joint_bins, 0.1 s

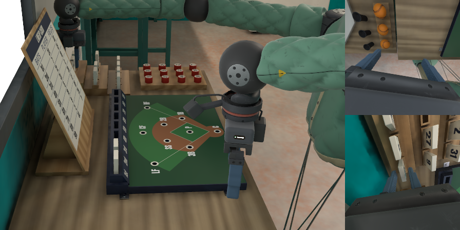R joints 89 27 -84 63 -93 94 -68, 1003 -193 936, 0 0 -100, -97 -24 0, 31. L joints 34 125 -34 130 116 -76 17, 419 592 1062, 0 0 -100, 0 -100 0, 110. Torso joints 566. Base. Camera 457 1313 1538, 10 -89 -45, -99 -13 4

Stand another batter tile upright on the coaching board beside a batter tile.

127 128 128 128 128 127 128 72 128 128 128 128 128 128 128 255 128 128 128 128
